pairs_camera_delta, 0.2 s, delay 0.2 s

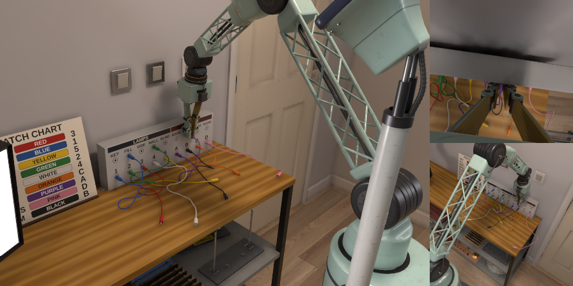R -106 -45 1752, -12 86 50, 71 -28 65, 12. Camera 849, 4 -90 -43

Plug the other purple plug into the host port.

position x=+0 y=+0 z=+0 rotation rx=-0.2 ry=+0.1 rz=-0.2 grip=+13
